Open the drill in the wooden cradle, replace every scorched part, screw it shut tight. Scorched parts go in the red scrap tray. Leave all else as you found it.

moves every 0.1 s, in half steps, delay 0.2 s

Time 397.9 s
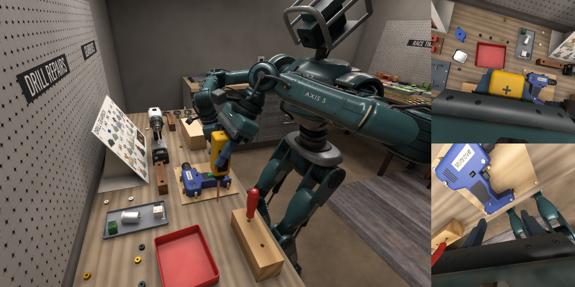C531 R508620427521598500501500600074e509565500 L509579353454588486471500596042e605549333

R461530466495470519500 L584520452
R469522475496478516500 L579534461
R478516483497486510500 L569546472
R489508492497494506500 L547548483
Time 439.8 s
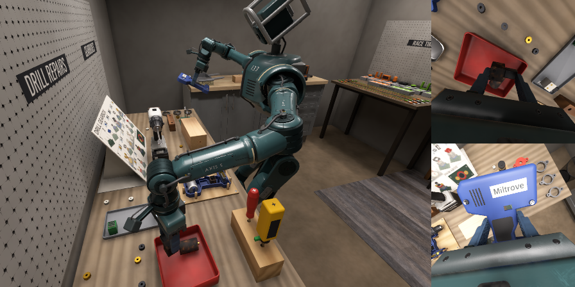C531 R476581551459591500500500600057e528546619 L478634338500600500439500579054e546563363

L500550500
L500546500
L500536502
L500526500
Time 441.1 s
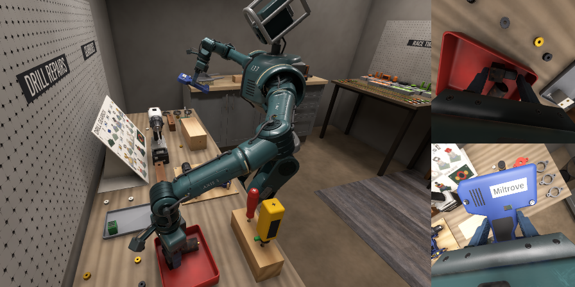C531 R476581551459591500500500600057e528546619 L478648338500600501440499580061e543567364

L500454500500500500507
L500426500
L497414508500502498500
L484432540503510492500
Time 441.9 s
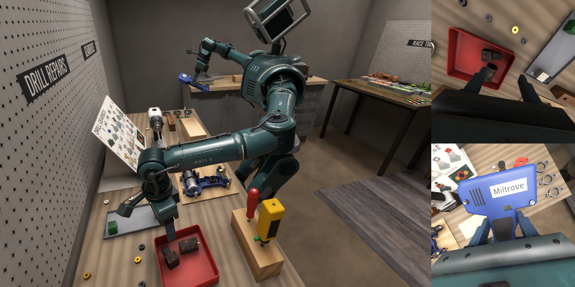C531 R476581551459591500500500600057e527546619 L472630351508600505450500587068e539564365

L461518595509526483500e430508536
L462524589507524483500e427518543
L465530582504522484500
L475534559504516488500
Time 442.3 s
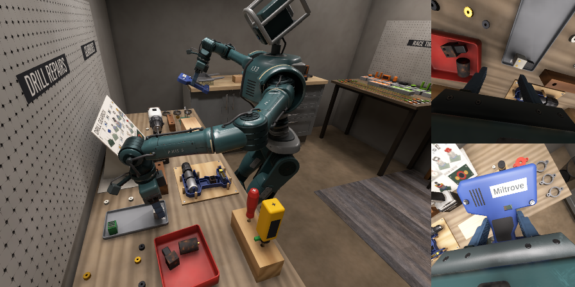C531 R476581551459591500500500600057e527546619 L463634372522597508468500595068e524566373

L486530536501510492500
L494518515
L497506506
hold
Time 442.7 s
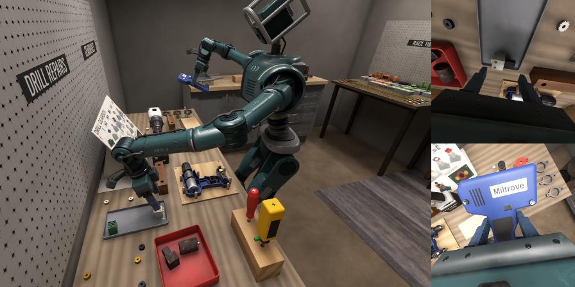C531 R476581551459591500500500600057e527546619 L459639381529595507476500597068e516570379

L500500500
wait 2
L507506497502500500500
L513512494
L509522495
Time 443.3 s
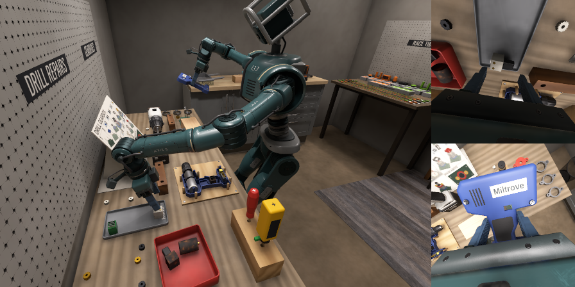C531 R476581551459591500500500600057e528546619 L459640381529595507476500597068e516570379

L502530498
L500532500
L500526500
L500514500
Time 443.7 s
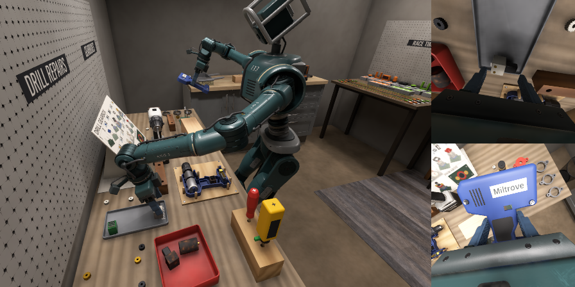C531 R476581551459591500500500600057e528546619 L461646380529595508476500597068e517573380

hold
hold
L500500500500500502460
L500500500500500502460
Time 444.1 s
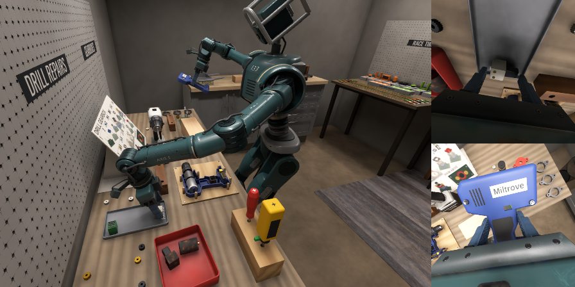C531 R476581551459591500500500600057e528546619 L461648380529595508476499597068e516573380

L500500500500500500460
L500498500500500500460
L500500500500500500490
L500500500500500500490
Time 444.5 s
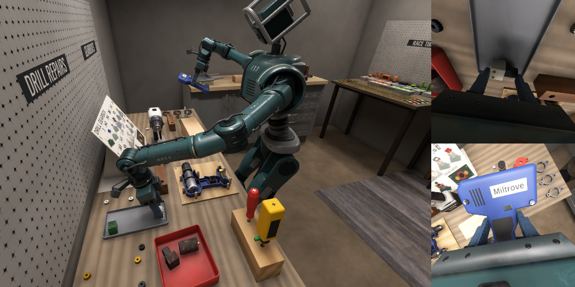C531 R476581551459591500500500600057e528546619 L461648380528596508476499597054e517573380

L500500500500500500490
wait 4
L500488500
L500472500
L500456500
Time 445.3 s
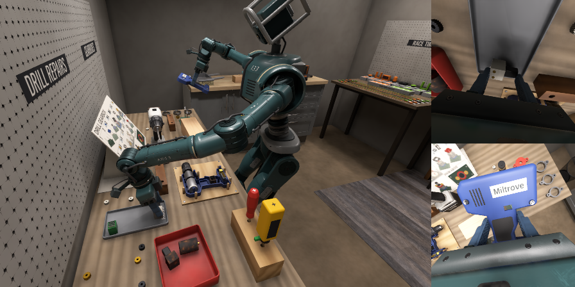C531 R476581551459591500500500600057e528546619 L461647380528596508476500597054e517573379

L504442499
L512426500502500500500
L526420502502500502500
L555440508503498505500e566466453
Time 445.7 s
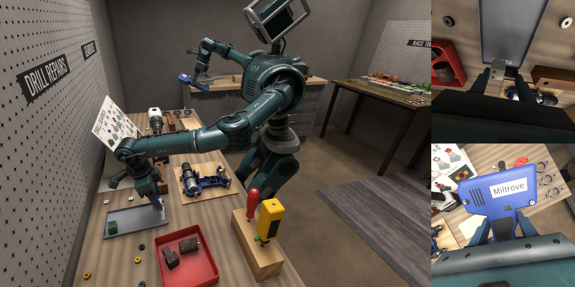C531 R476581551459591500500500600057e528546619 L462635380528596508476499597054e520568376

L584466517505498507500
L597484529507498507500
L595492543507498507500
L584498559507496509500
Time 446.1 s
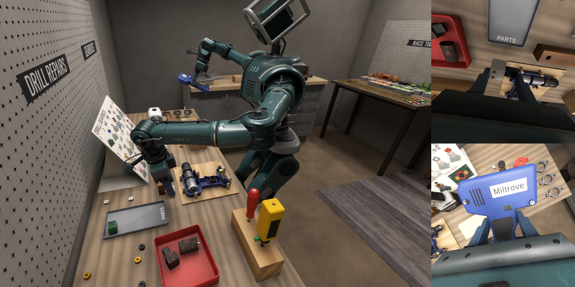C531 R476581551459591500500500600057e527547619 L477625384522597511475495597054e538563366

L574502572507496509500
L560504584507496509500
L547508592507498507500
L532514594507498507500
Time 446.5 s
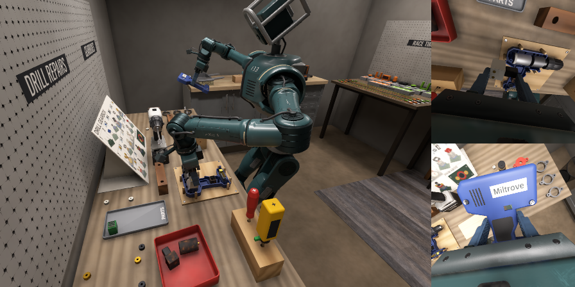C531 R476581551459591500500500600057e527546619 L493625399515598515473489596054e553561361

L521518590507498507500
L511522571505498505500
L505522545
L503514523502500502500
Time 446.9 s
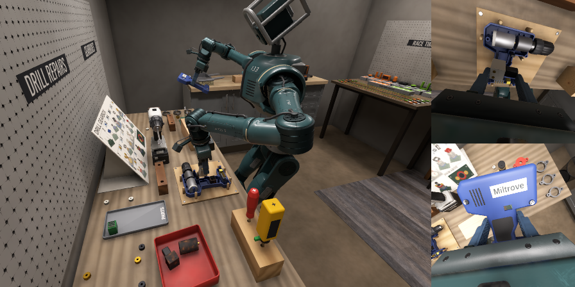C531 R476581551459591500500500600057e527546619 L498629417510598519472484595054e551562362

hold
hold
hold
L498514500500498500500
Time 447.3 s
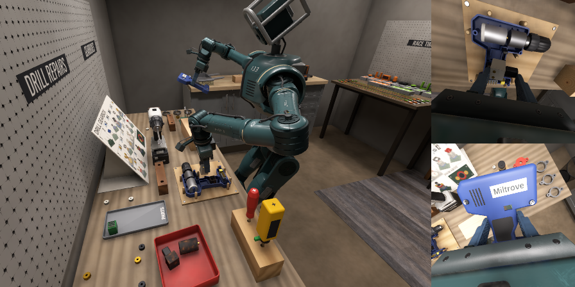C531 R476581551459591500500500600057e527546619 L498631420509598520473483595054e550563362

L498528500
L498536500500498500500
L498538500
L500534500
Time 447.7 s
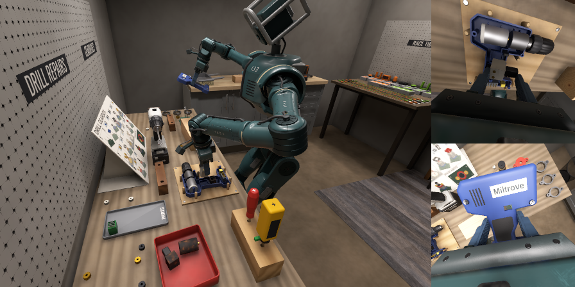C531 R476581551459591500500500600057e527546619 L498636420508598520471483594054e549564362

L500528500500500502500
L500522500
L500514500
L502506498
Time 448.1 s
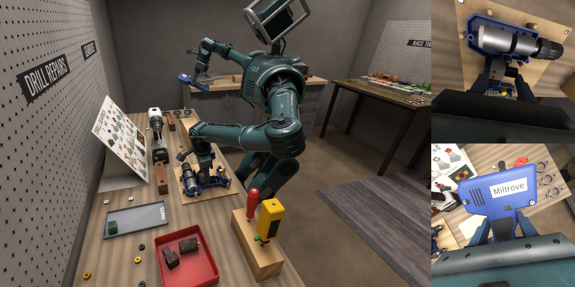C531 R476581551459591500500500600057e527546619 L498642420508598520471483594054e548566363

L505502497
L507500497
L505500497
hold
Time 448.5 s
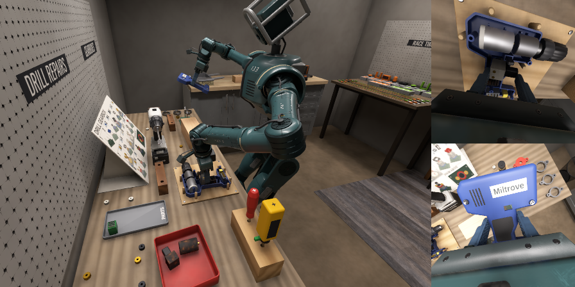C531 R476581551459591500500500600057e527546619 L499643420508598520471483594054e548566363

L502502498498500498500
L500504498495500493500e483498504
L500506500494500489500
L498508500492500487500
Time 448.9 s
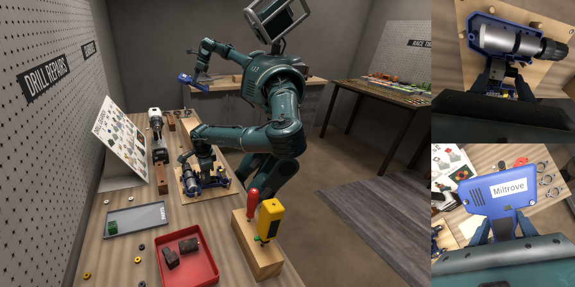C531 R476581551459591500500500600057e527546619 L499643420509598519471485595054e547565363

L498508500492500487500
hold
L500502498
hold
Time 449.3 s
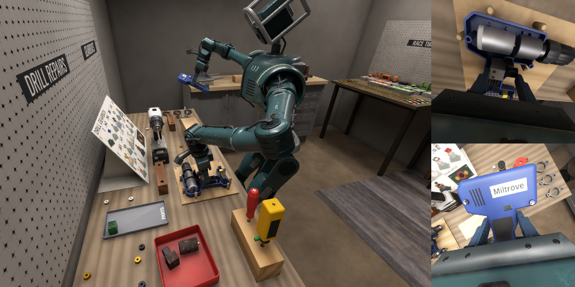C531 R476582551459591500500500600057e528546619 L498644420517597514471491595054e542567365

hold
L498506498497498493500
L498508500494498487500
L496508499492500485500
L496506499492500487500
